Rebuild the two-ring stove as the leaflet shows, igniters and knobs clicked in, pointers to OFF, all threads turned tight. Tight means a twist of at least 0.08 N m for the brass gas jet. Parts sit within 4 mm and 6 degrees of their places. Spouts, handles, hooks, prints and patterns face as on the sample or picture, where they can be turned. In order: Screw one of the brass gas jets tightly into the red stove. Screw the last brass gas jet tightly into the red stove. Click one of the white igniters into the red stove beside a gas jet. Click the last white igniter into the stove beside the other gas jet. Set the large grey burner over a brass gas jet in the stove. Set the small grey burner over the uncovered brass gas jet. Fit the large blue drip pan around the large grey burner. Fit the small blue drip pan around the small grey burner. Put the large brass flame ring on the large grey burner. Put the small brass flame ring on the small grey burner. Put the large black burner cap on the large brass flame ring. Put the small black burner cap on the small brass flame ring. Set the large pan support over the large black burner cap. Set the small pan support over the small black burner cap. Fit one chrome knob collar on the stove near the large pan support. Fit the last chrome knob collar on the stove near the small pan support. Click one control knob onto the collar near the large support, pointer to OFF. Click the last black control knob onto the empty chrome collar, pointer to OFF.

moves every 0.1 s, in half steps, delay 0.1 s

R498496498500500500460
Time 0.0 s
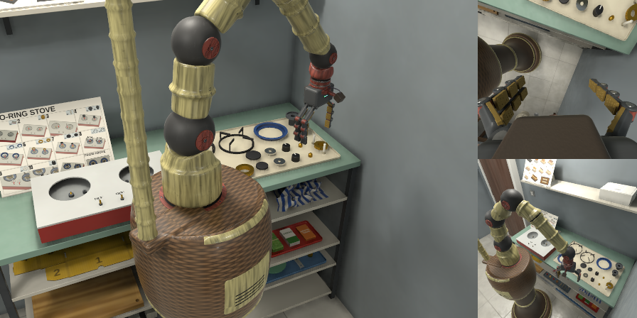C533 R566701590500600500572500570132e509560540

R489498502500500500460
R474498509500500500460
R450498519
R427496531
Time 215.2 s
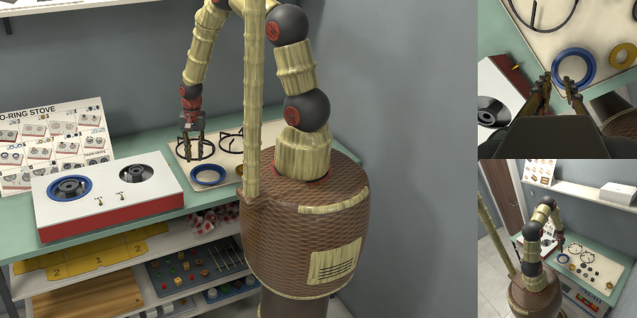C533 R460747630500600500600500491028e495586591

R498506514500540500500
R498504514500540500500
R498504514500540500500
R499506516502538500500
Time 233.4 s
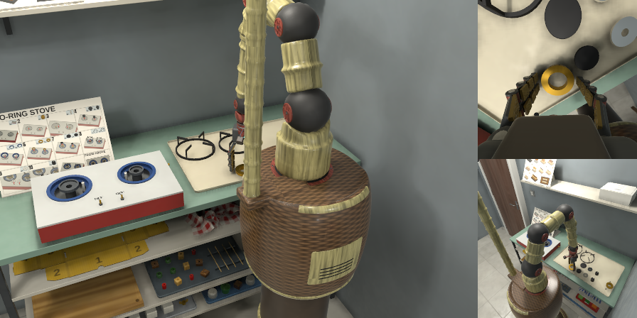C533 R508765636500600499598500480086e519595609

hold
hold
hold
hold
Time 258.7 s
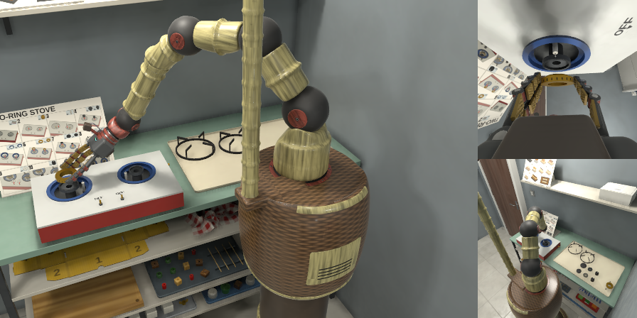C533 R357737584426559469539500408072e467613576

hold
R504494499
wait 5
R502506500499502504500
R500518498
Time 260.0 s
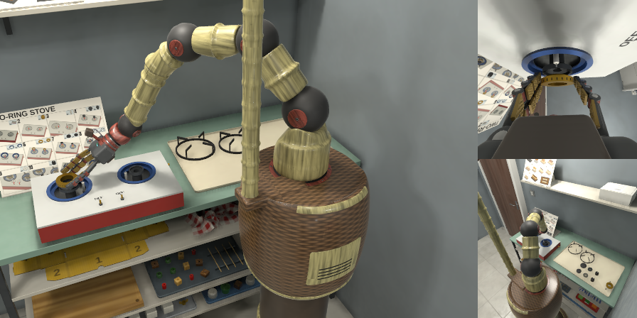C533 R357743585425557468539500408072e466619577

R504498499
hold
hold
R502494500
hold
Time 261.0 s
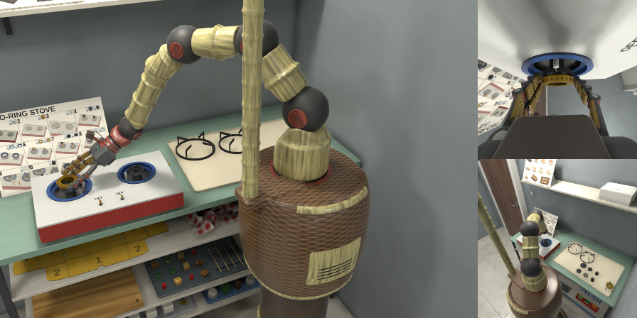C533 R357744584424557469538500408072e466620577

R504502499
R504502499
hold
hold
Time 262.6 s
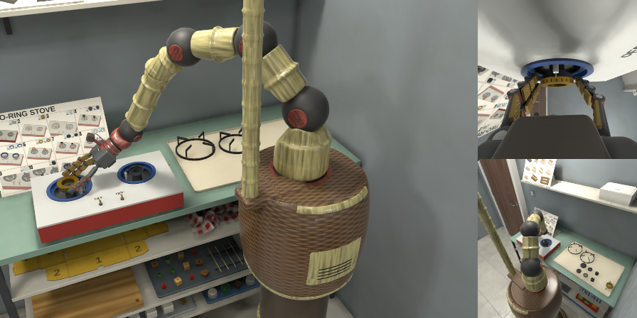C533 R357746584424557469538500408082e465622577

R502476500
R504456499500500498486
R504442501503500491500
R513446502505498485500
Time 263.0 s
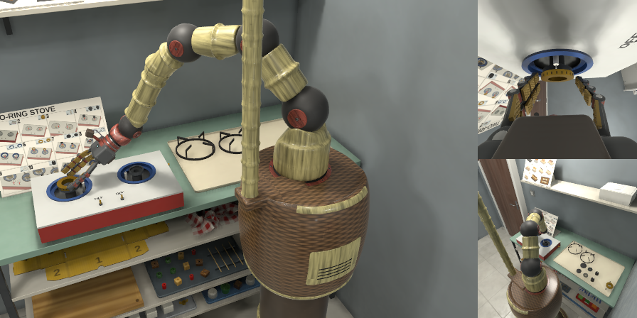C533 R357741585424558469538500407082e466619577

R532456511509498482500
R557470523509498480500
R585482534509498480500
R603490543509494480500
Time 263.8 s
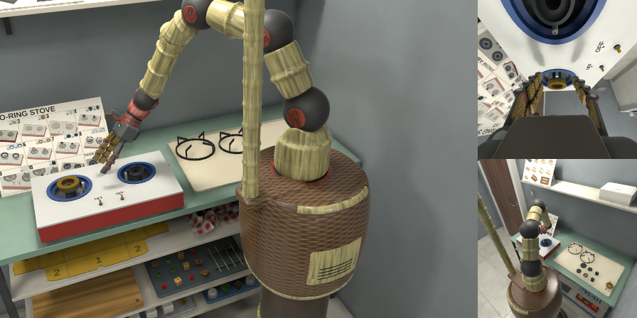C533 R383734596442577474542501409068e477596580

R616506547511484480500
R618506547511484480500
R616504547511482480500
R616506547511482480500
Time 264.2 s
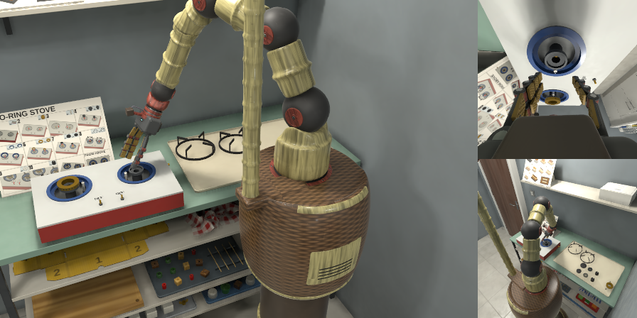C533 R409735607456586474552501415068e484590586

R616506547513482480500
R616506547513484481500
R616504547513484481500
R616504547513484481500
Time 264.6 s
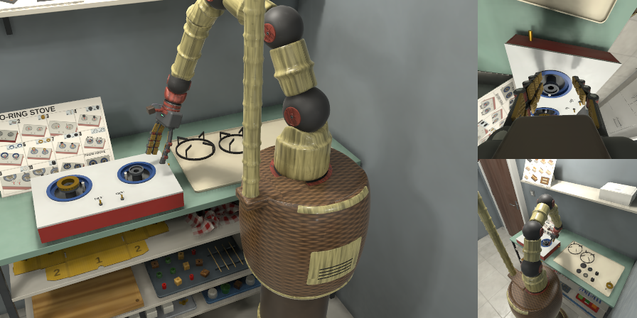C533 R431737616470593477561500421068e491585590

R616504549515482481500
R616506547515482483500
R616506547515484483500
R616506547517484483500
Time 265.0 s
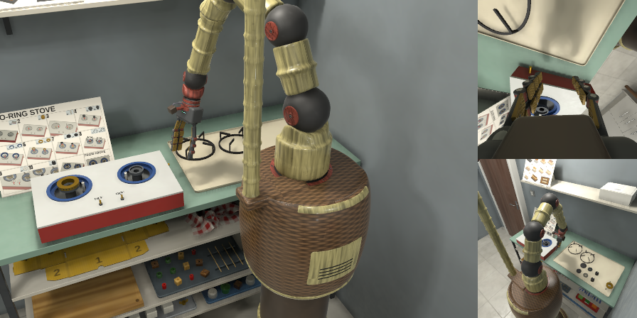C533 R454738626483597484570501429068e499582594

R616506549517484483500
R614506549518482485500
R614504549518482485500
R616504547516484485500
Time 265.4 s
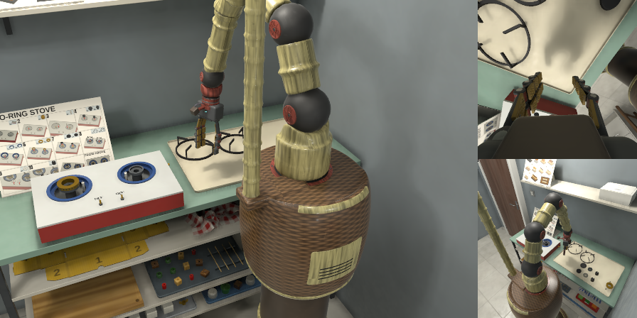C533 R473740634493599493577501436068e507579597

R616504547510484490500
R614506547505484495500
R616506547502484498500
R616506547502484498500
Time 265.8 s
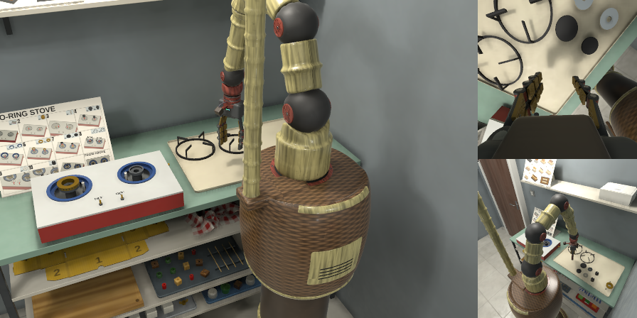C533 R498741645499600500584501446068e517578602

R614504547502484498500
R613504545500482498500
R613506545500482498500
R614506547500484498500
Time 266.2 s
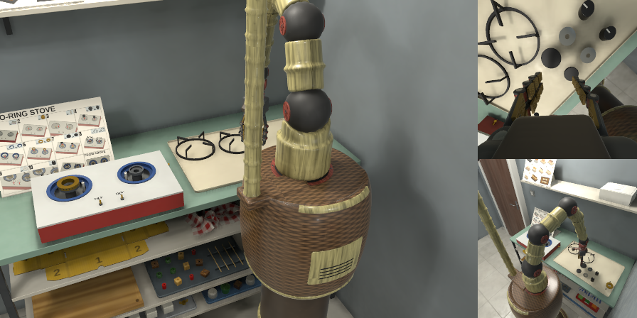C533 R521742655499600500590501456068e530579608

R614506547502484498500
R614504547502484498500
R613506545500484498500
R612504548500484498500
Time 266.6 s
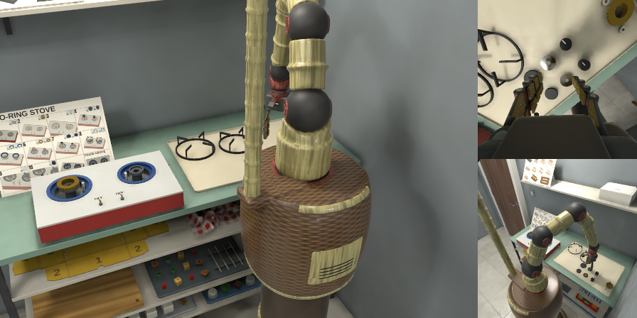C533 R543744664499600500594501466068e544582613

R611506546500486500500
R611506546502488500500
R611506544502490498500
R609506546502490498500
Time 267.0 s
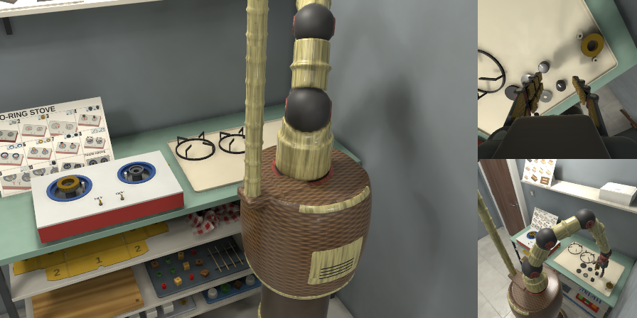C533 R566745674499600500597501475068e558587618

R605510545
R596514540502496498500
R576518531502498498500
R552520519
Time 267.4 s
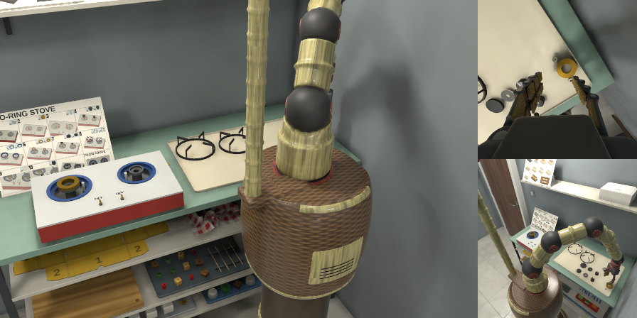C533 R587748683499600500598501479068e570594622

R526516508
R511510502
hold
hold
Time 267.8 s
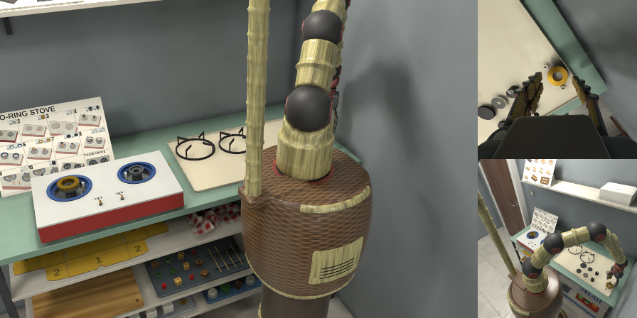C533 R592752685499600500598500480068e574599624

hold
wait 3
R495496497
R493496497
hold
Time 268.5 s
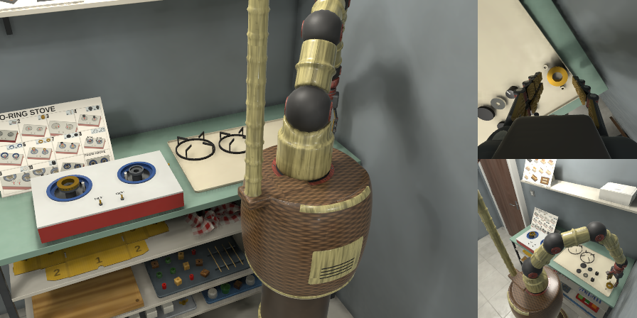C533 R592752685500600500598500480068e574599624

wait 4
R499496496
hold
hold
hold
R498510490
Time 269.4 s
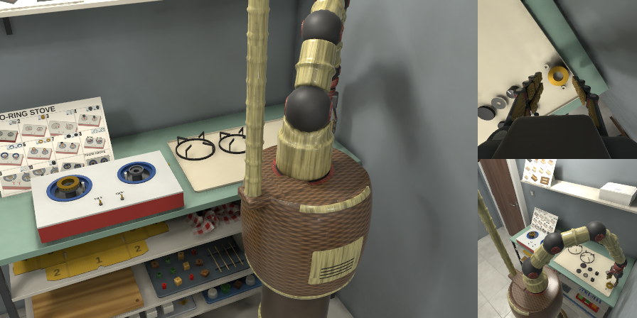C533 R591752685500600500598500480068e574599624

R500524486
R499538484
R501538492
R499534496
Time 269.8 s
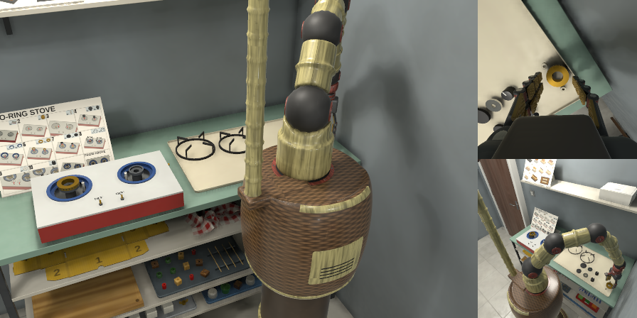C533 R592756683500600500598500480068e574602625

R499526496
R499516496
R499508496
hold
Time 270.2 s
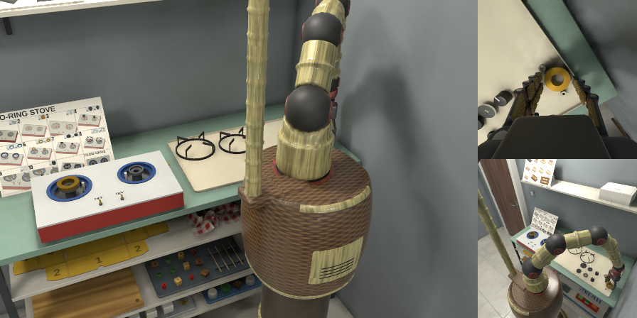C533 R592763683500600500598500480068e575606627

hold
hold
R498496498500500500478
hold
hold
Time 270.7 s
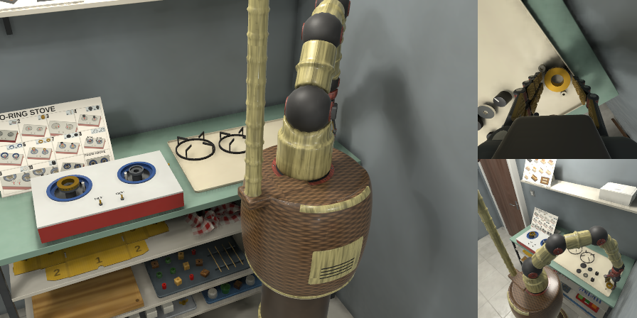C533 R592764683500600500598500480068e575607627

R500496498
hold
hold
hold
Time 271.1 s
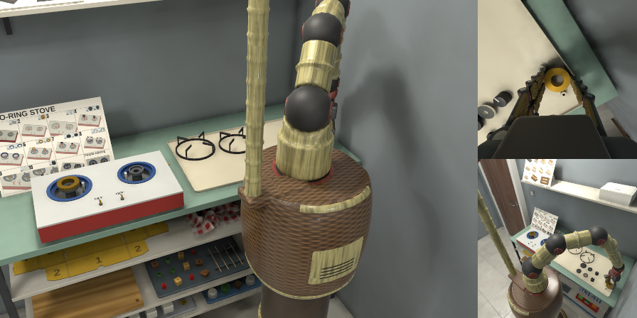C533 R592764683500600500598500480059e575607627

hold
hold
hold
hold
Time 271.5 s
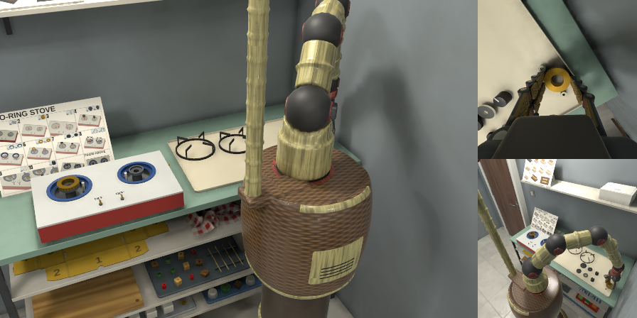C533 R592764683500600500598500480058e575607627

hold
R499482496
R495466495
R478454490
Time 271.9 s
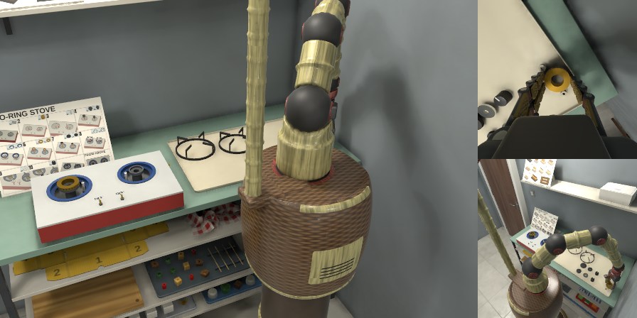C533 R592762683500600500598500480058e575606627

R454454480
R427462466
R408466459
R396474451
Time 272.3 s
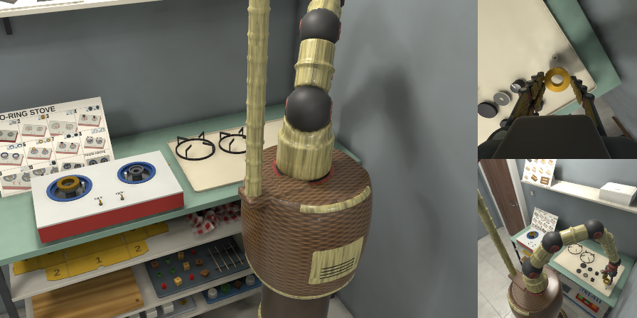C533 R581754679500600500598500480058e569598624

R392476454
R394478451
R394480451
R394480451
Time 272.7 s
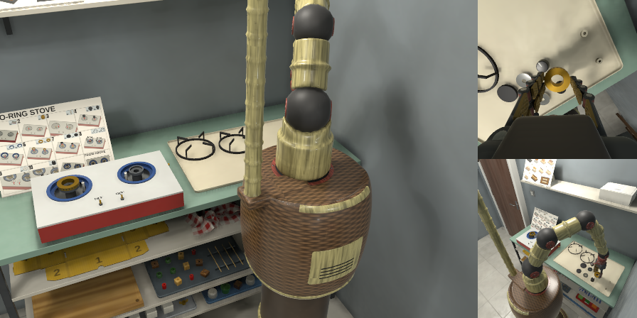C533 R560750670500600500598500480058e556590619

R392480452500500500500
R392480452
R392480452
R392480452
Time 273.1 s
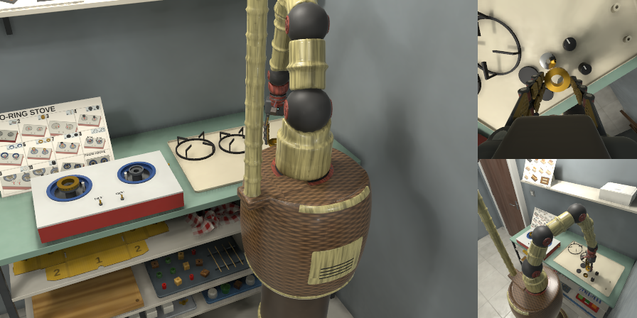C533 R538747661501600501598499480058e543585614

R392480454
R394482451
R394480453
R394482451
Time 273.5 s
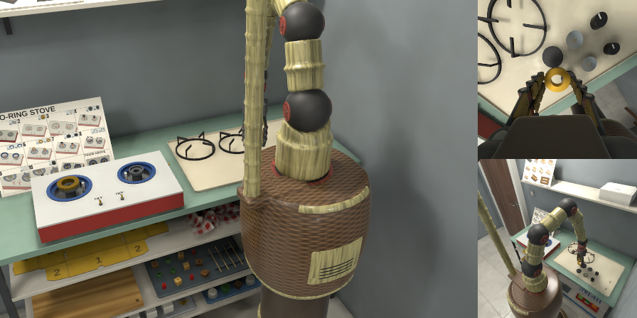C533 R519745653501600501598499480058e529581608

R392480454
R392480454
R395480455
R394482453
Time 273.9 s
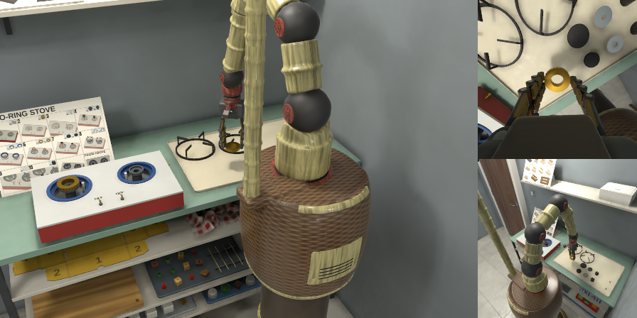C533 R497741644501600501598499480058e516578601

R395480455
R395480455
R395480455
R393480456
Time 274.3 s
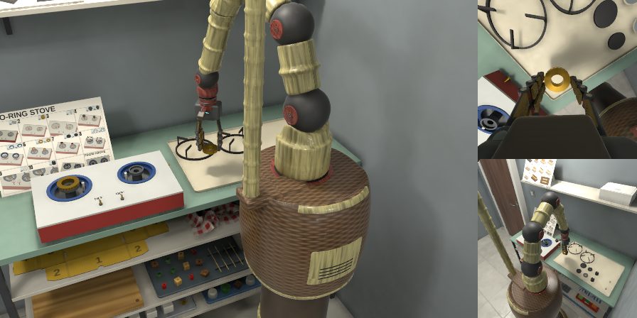C533 R472738633501600501598499480058e505577593

R393480456
R393480456
R394480453
R395480455
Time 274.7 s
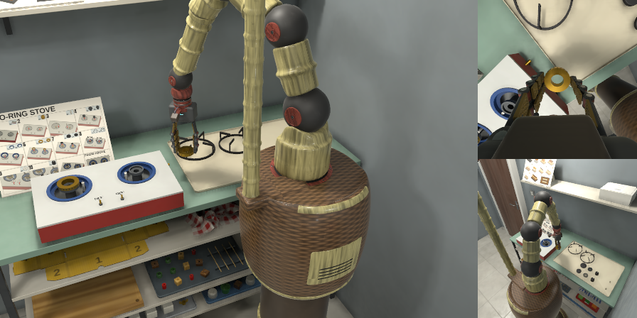C533 R450735624501600501598499480058e494578586

R395480455
R395482455
R395482455
R399488457
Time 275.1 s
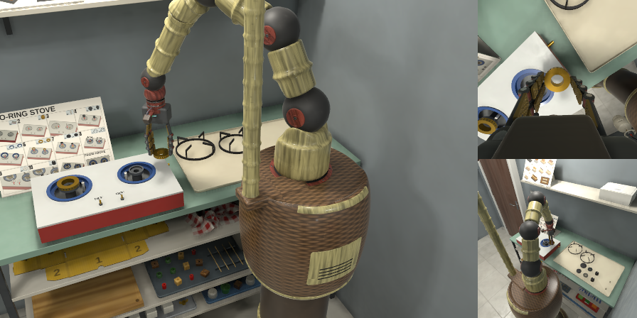C533 R429732615501600500598499480058e484580579

R406492460
R427502466
R449506476
R476508488
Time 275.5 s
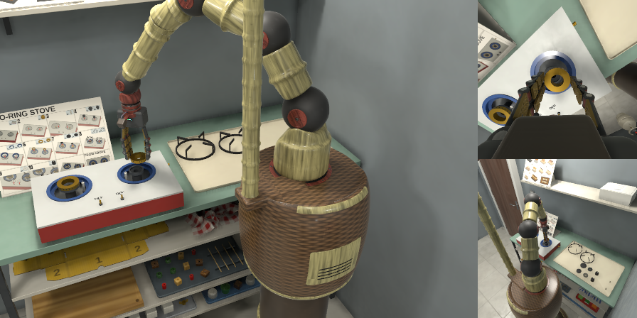C533 R411732608501600500598499480058e475585574

R493506495
hold
R502498500
hold
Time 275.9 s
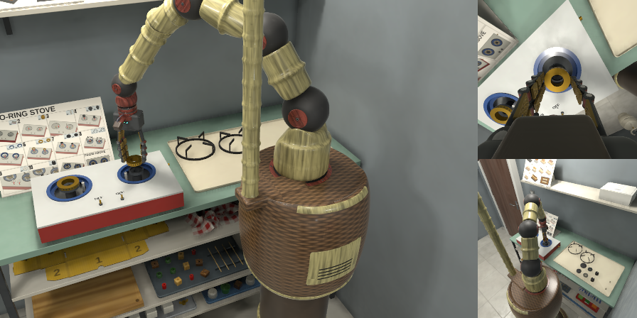C533 R409734607500600500598500480058e473587573

hold
hold
hold
hold
R508494499
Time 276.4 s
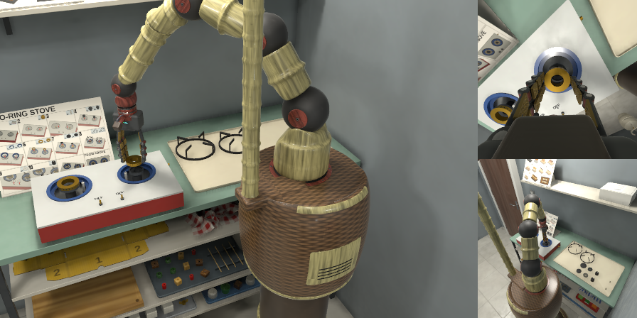C533 R408734607500600500598500480058e472588573

R508494501
hold
hold
hold
hold
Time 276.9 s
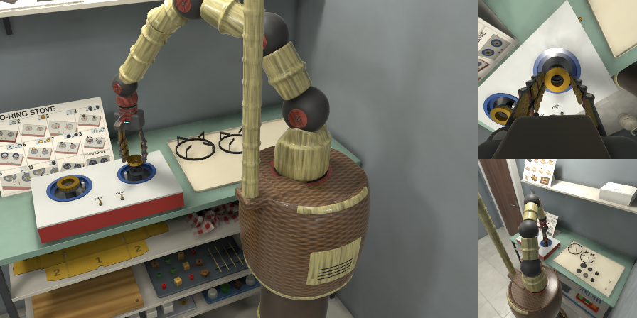C533 R409734607500600500598500480058e473587574

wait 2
R502508500
R500520500
R502530500
R500524500
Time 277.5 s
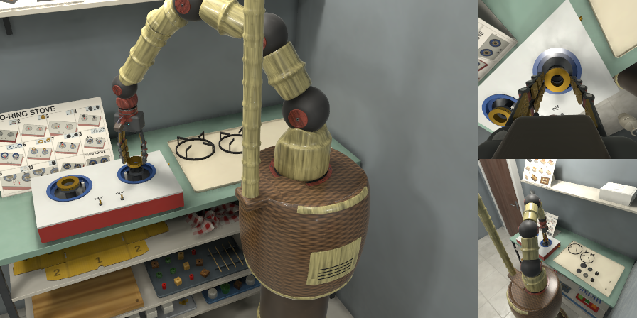C533 R409735607500600500598500480058e472589574

R504520497
R504514497
R504508497
R504502499
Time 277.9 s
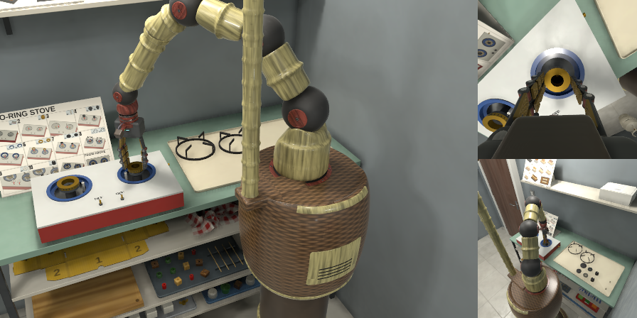C533 R408741607500600500598500480058e470592575

hold
hold
R502498500500500498512
hold
